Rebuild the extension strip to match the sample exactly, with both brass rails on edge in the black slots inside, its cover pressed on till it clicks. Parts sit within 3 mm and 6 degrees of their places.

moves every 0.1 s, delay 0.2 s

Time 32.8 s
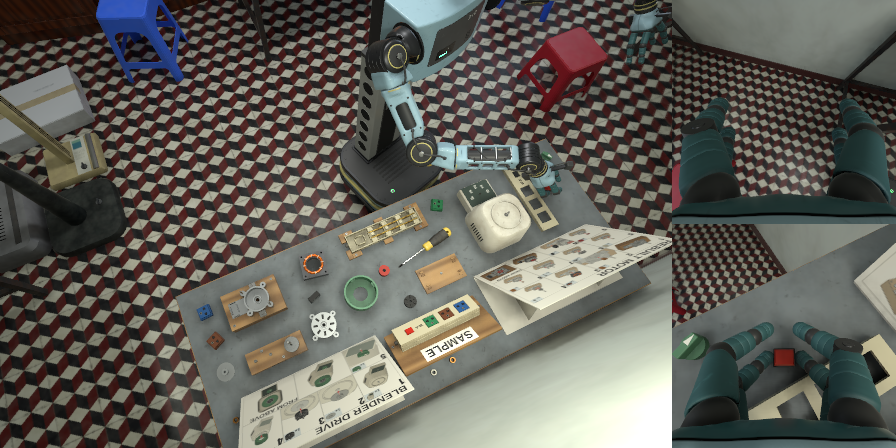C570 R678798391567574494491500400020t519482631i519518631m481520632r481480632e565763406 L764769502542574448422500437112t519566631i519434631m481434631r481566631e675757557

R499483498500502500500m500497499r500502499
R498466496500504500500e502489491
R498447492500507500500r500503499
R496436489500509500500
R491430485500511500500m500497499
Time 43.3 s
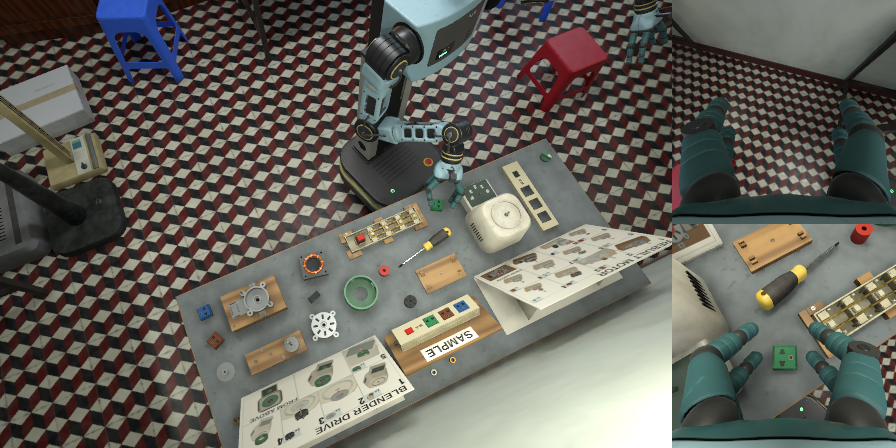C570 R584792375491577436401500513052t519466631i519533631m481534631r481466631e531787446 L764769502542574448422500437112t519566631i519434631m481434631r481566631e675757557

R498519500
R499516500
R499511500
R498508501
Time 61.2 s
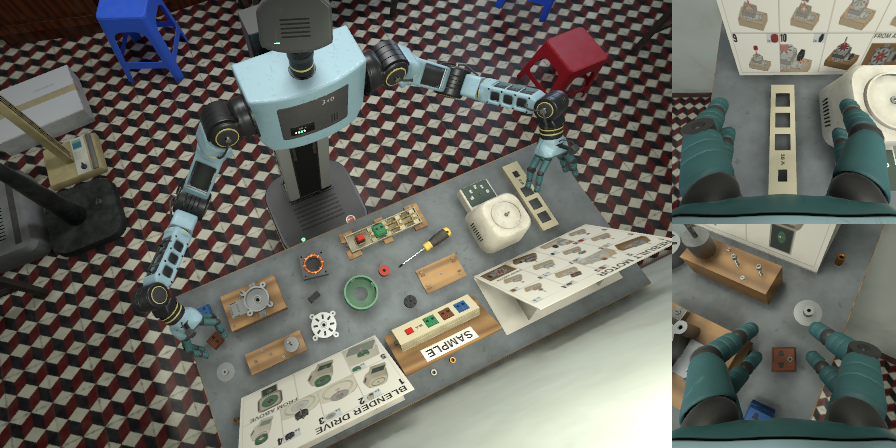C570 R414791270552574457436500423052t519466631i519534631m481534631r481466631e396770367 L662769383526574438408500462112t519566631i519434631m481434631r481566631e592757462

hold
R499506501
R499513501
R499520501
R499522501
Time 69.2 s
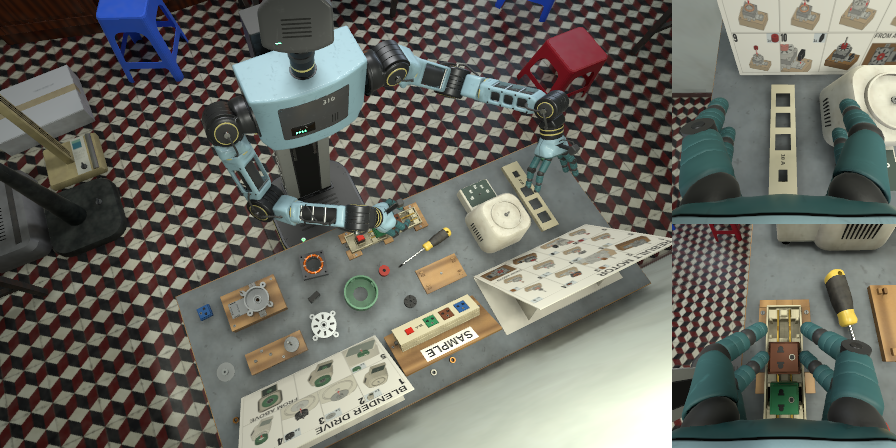C570 R550791361562574528540501408034t519475631i519525631m481525631r481475631e448778370 L662769383525574438408500462112t519566631i519434631m481434631r481566631e592757462

R498513501
R498510501
R499508500
R499506500
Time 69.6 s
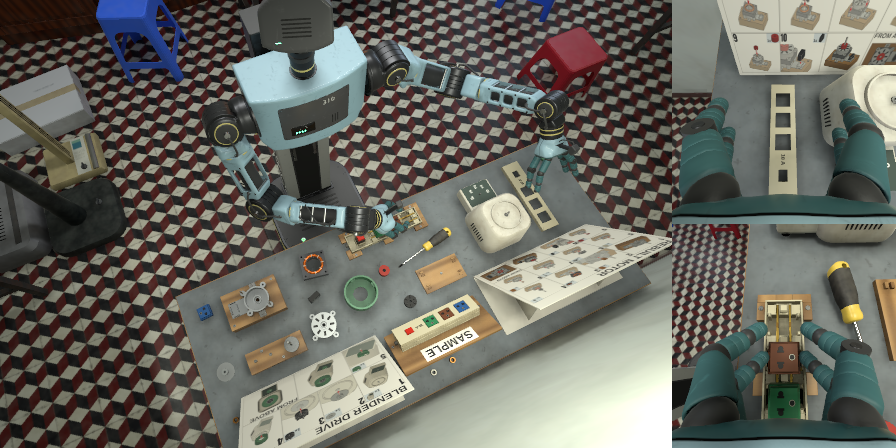C570 R549795361561574527540500408034t519475631i519525631m481525631r481475631e447779371 L662769383525574438408500462112t519566631i519434631m481434631r481566631e592757462

R499504500r500508498
R499502501
hold
hold
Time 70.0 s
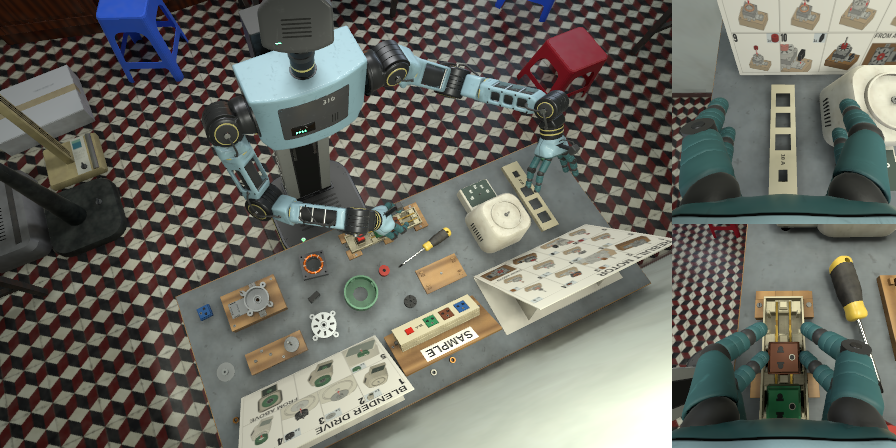C570 R550797361561574527540500408034t519475631i519525631m481525631r481475631e447779371 L662769383525574438408500462112t519566631i519434631m481434631r481566631e592757462

Rt500497500i500503500m500496499r500504499
Rt500492500i500508500m500501499r500498499
Ri500507500m500503499r500497499
Rm500504499r500496499
Rm500504500r500496500
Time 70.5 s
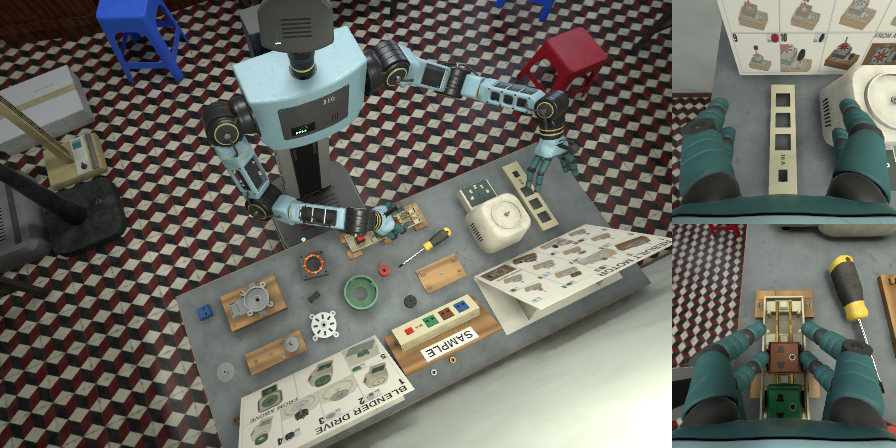C570 R550797361561574527540500408042t519471631i519529631m481526631r481474631e447779371 L662769383525574438408500462112t519566631i519434631m481434631r481566631e592757462

Rm500504501r500495501
Rm500504501
hold
hold
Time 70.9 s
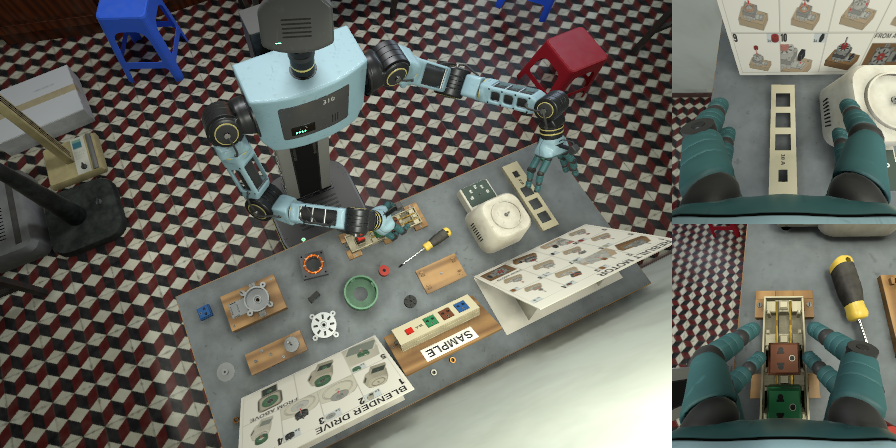C570 R550797361561574527540500408048t519468631i519532631m481531631r481468631e447779371 L662769383525574438408500462112t519566631i519434631m481434631r481566631e592757462

hold
hold
R498499500
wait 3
R499482498500502500500t500498500i500502500m500502500r500498500
R499464494500505500500
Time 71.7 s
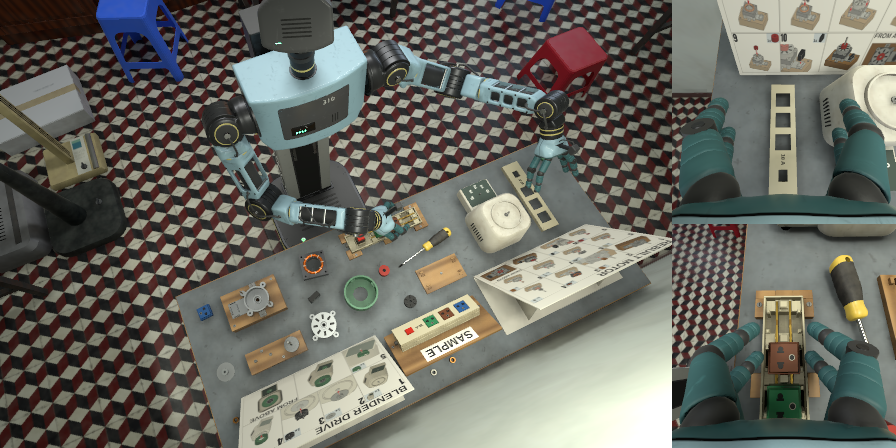C570 R549797361561574527540500408048t519468631i519532631m481533631r481468631e447779371 L662769383525574438408500462112t519566631i519434631m481434631r481566631e592757462

R493450486500510500500m500501500
R484449479500515500500
R468459472500518500500
R454471468500519500500
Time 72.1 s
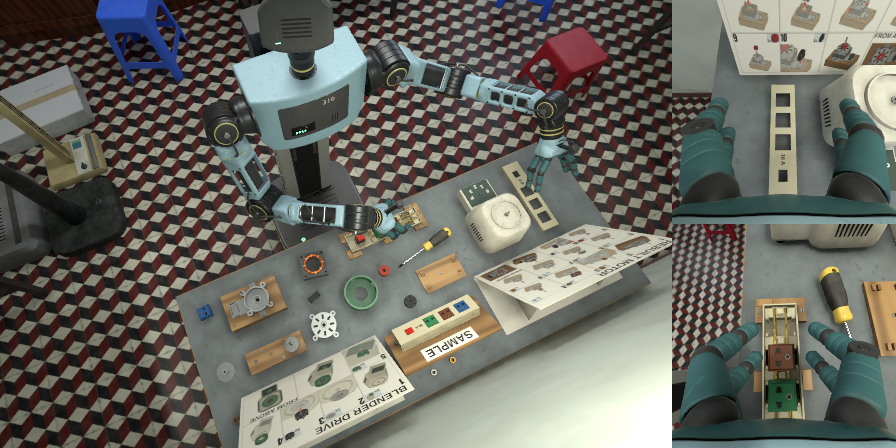C570 R548784357564574521532500405052t519466631i519533631m481534631r481466631e448777369 L662769383525574438408500462112t519566631i519434631m481434631r481566631e592757462

R444482466500520500500
R439490465500519500500
R437494465500519500500
R436497466500519501500
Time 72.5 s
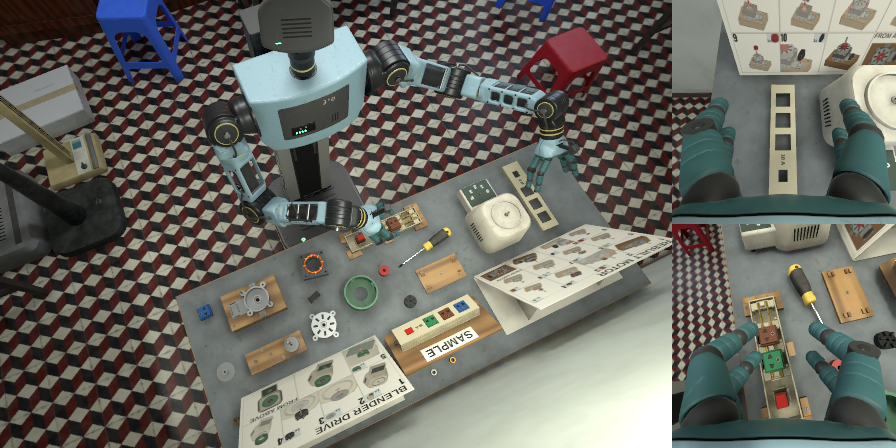C570 R532776346567574507511500401052t519466631i519534631m481534631r481466631e438780368 L662769383525574438408500462112t519566631i519434631m481434631r481566631e592757462

R436498466500518501500
R436498467500518501500
R435498467500518501500
R435498468500518501500
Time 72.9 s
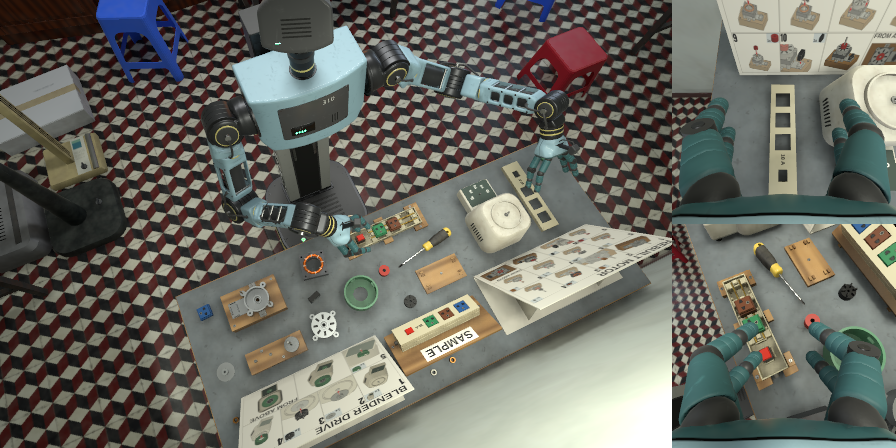C570 R515775336567574495493500400052t519466631i519534631m481534631r481466631e424781371 L662769383525574438408500462112t519566631i519434631m481434631r481566631e592757462

R434498468500518501500
R434499469500517501500e469498518
R434499469499517501500e472498518
R434499470499517501500
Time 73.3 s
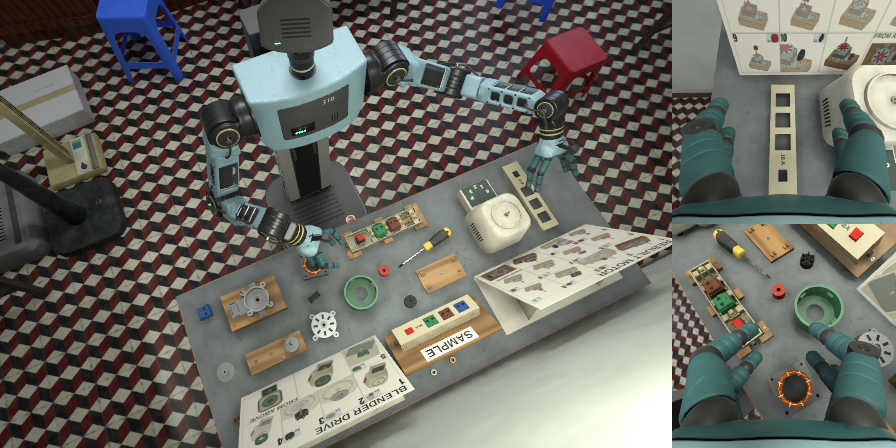C570 R491774324565574481471501404052t519466631i519534631m481534631r481466631e412781376 L662769383525574438408500462112t519566631i519434631m481434631r481566631e592757462

R433499471500518501500
R433498472500517501500
R432498472500517501500
R432498473500517501500
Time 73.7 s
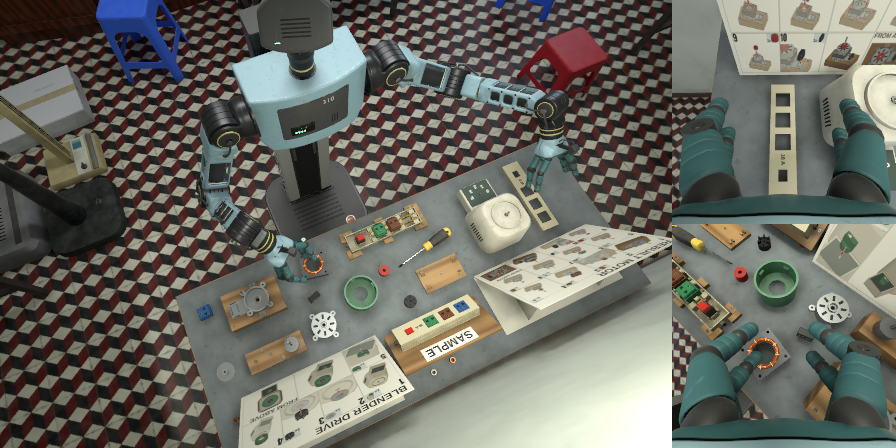C570 R473774316560574470455501410052t519466631i519534631m481534631r481466631e404780382 L662769383525574438408500462112t519566631i519434631m481434631r481566631e592757462

R432498473500517501500
R432499474500517501500
R432499475500516501500
R431500476500516501500
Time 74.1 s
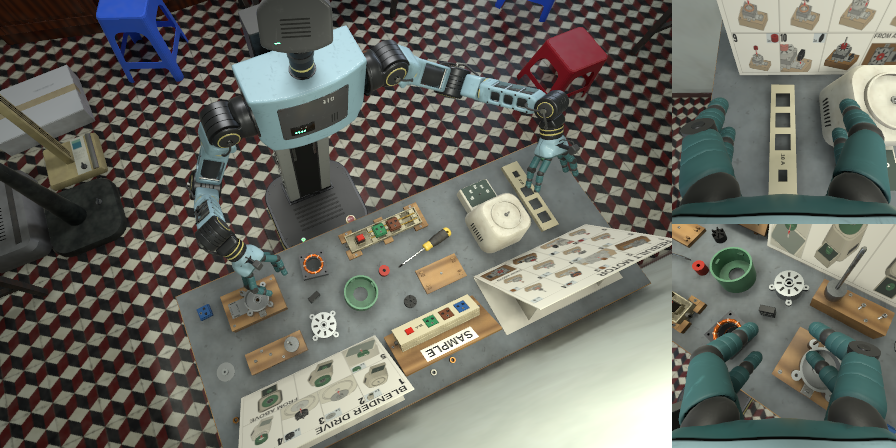C570 R449773306553574459438501421052t519466631i519534631m481534631r481466631e399779385 L662769383525574438408500462112t519566631i519434631m481434631r481566631e592757462

R431502476499517501500
R431506477499517501500
R432512478499517501500
R434518480500516501500
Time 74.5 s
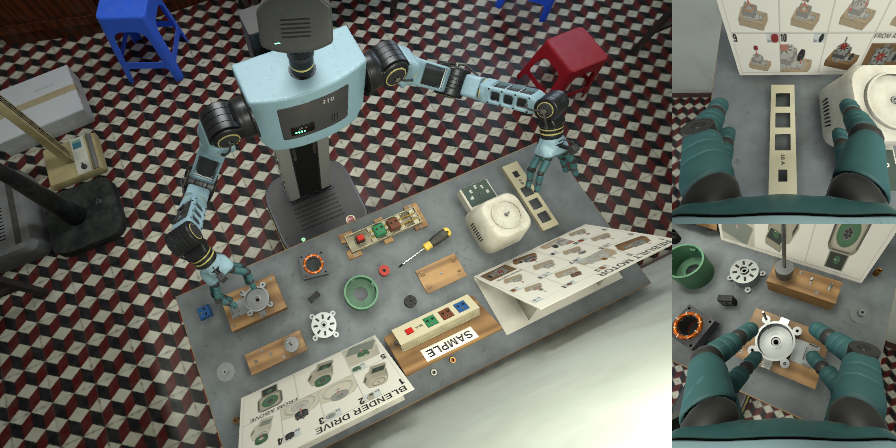C570 R427773298545574450425500434052t519466631i519534631m481534631r481466631e396778387 L662769383525574438408500462112t519566631i519434631m481434631r481566631e592757462

R442527482500516501500
R452535485500515501500
R467538490500513501500
R479535494500510501500
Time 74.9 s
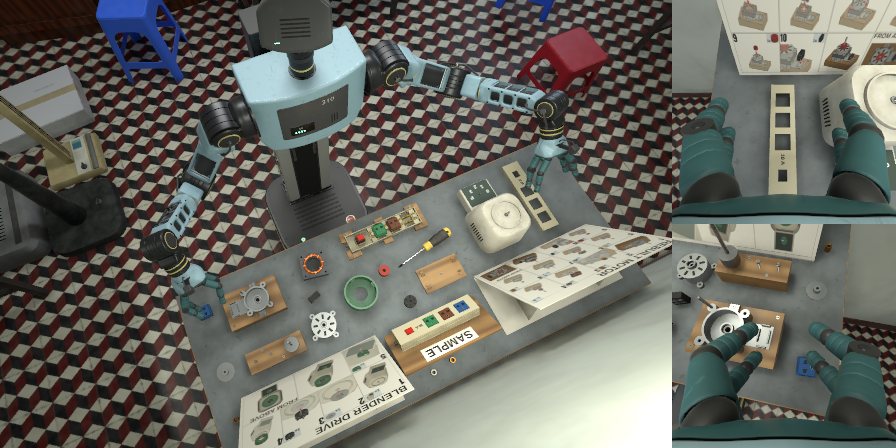C570 R410779292537574444416501445052t519466631i519534631m481534631r481466631e395778389 L662769383525574438408500462112t519566631i519434631m481434631r481566631e592757462

R489526497
R495517499
hold
R499504501
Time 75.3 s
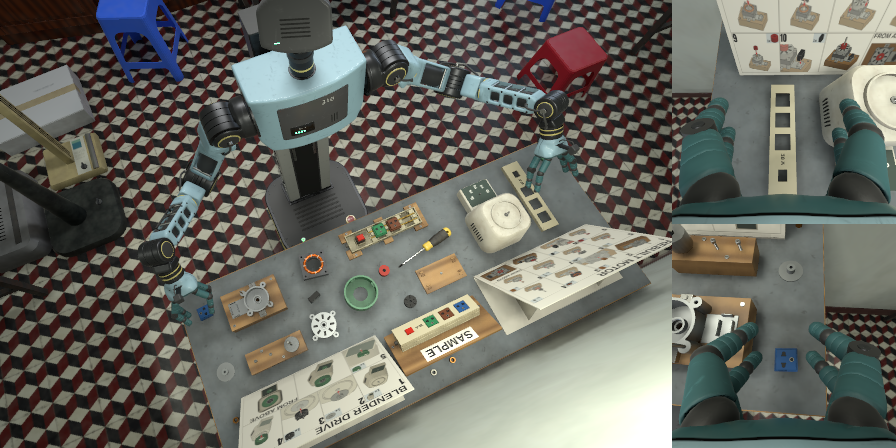C570 R403789290531575441411500454052t519466631i519534631m481534631r481466631e397779392 L662769383525574438408500462112t519566631i519434631m481434631r481566631e592757462

hold
hold
hold
R499507501
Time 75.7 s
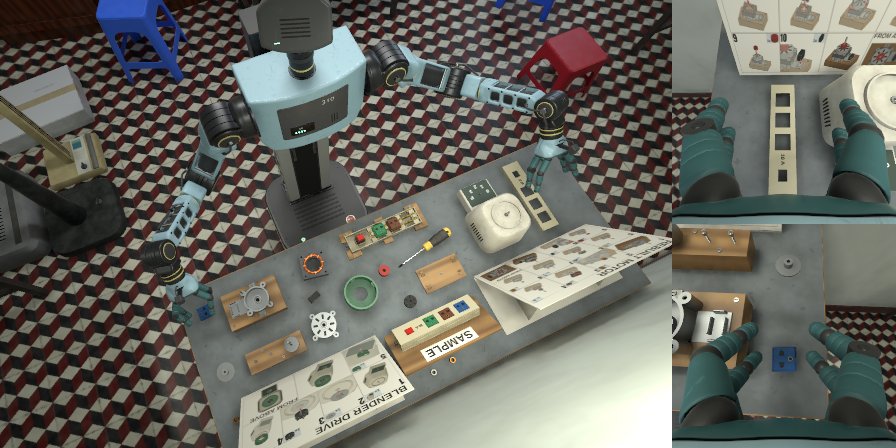C570 R403791290530575441411500455052t519466631i519534631m481534631r481466631e398779392 L662769383526574438408500462112t519566631i519434631m481434631r481566631e592757462

R498515501
R498521501
R499522501
R499519501
R500516501
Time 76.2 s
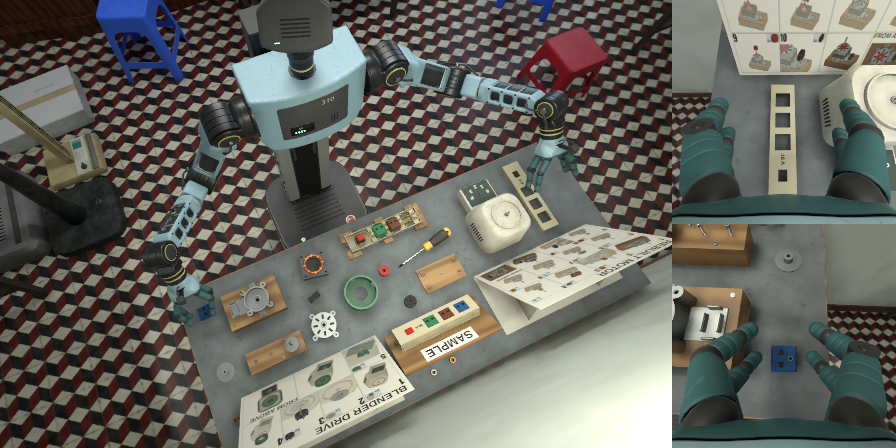C570 R403796290530575441411500455052t519466631i519534631m481534631r481466631e399780394 L662769383525574438408500462112t519566631i519434631m481434631r481566631e592757462

R499511501
R499508501
hold
hold
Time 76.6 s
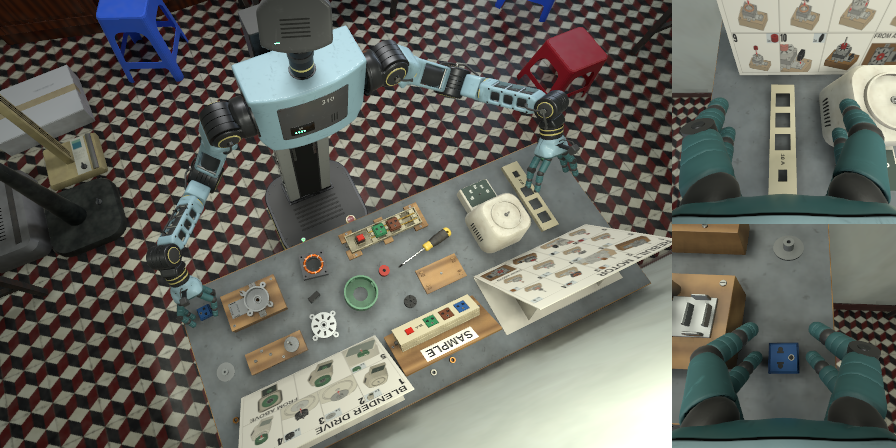C570 R403801290530575441411500455052t519466631i519534631m481534631r481466631e400781395 L662769383525574438408500462112t519566631i519434631m481434631r481566631e592757462

hold
hold
Rt500505500i500495500m500495500r500505500
hold
Rt500505500i500495500m500495500r500505500
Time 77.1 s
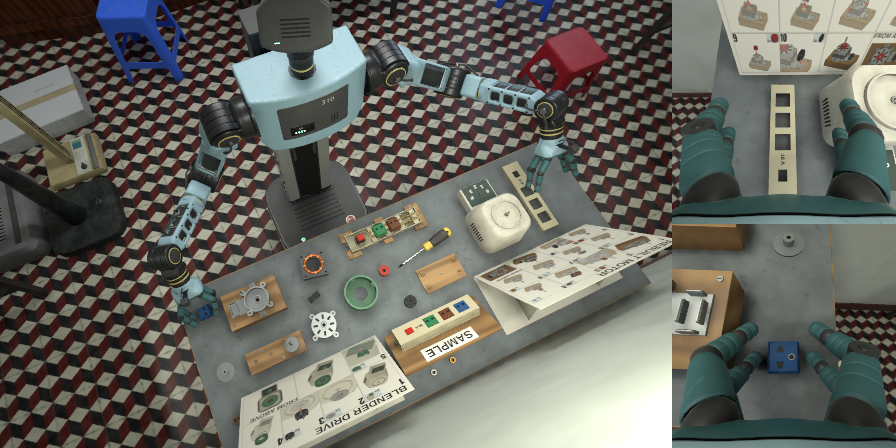C570 R403801290530575441411500455051t519466631i519533631m481533631r481467631e400781395 L662769383525574438408500462112t519566631i519434631m481434631r481566631e592757462

Rt500505500i500495500m500495500r500505500
Rt500502500i500498500m500498500r500502500
Rt500510497i500485496m500485496r500515496
Rt500503500i500497500m500497500r500503500
